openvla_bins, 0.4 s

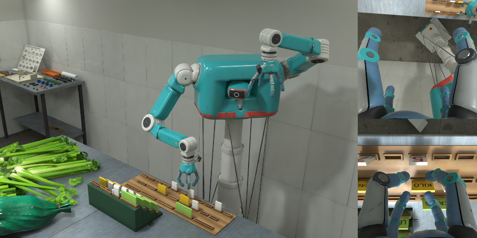R 46 324 1863, 0 94 35, 8 34 -94, 38, tips 0 -25 123, 25 0 123, 0 26 123, -25 0 123. L 362 -124 1563, -1 93 36, -99 4 -13, 126, tips 0 73 123, 73 0 123, 0 -73 123, -73 0 123. Base. Camera 1063, 1 -93 -36

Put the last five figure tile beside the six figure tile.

132 132 133 128 128 128 59 128 131 128 124 128 128 128 124 128 132 128 128 128 128 128 128 128 128 255 128 128 128 128 128 128 128 128 128 128 128 128 128 128 128
